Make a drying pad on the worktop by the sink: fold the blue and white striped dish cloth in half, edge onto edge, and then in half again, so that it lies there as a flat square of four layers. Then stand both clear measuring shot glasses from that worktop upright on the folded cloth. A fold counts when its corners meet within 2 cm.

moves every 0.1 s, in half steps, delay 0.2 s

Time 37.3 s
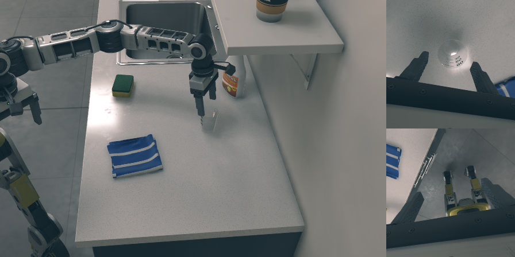C543 R409688430500600500438500422110e355644384 L528733511515599493459500409080e451684536

L510556496
L507542498
L504522499
L501508499
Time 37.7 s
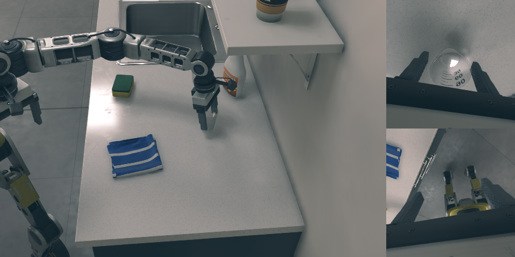C543 R409688430500600500438500422110e355644384 L530745510516598493460500408080e452689533

hold
hold
L500498500500500500460
L500498500500500500460
L500500500500500500460
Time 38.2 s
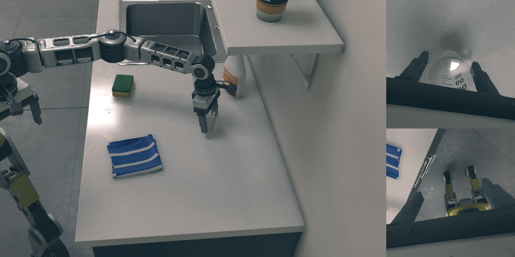C543 R409688430500600500438500422110e355644384 L530746510516598493460500408080e452689533

L500500500500500500460
L499494499500500500490
L490468493500500500490
L476440485500500500490
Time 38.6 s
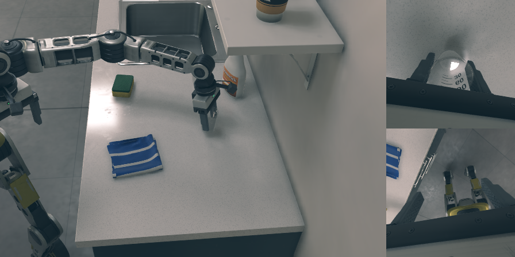C543 R409688430500600500438500422110e355644384 L530746510516598493460500408059e452689533

L448442467
L424462452e478484554
L413484444e478492548
L407496441e481494537
